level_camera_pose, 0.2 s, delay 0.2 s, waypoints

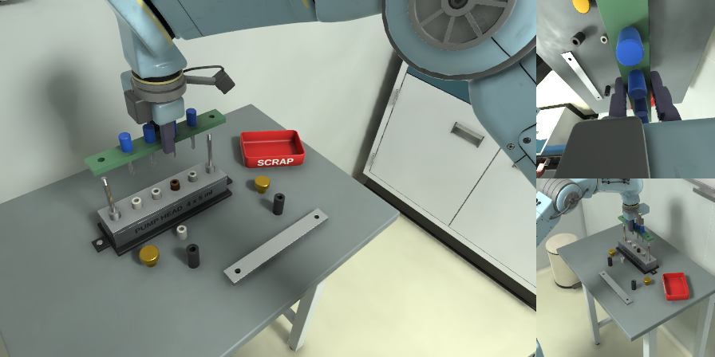R -121 359 436, -1 100 1, -66 -1 75, 29. Camera 527, 6 69 72, 100 -8 0
R470590359499600501434499575029

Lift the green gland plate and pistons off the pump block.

R485600354500600500434500575000
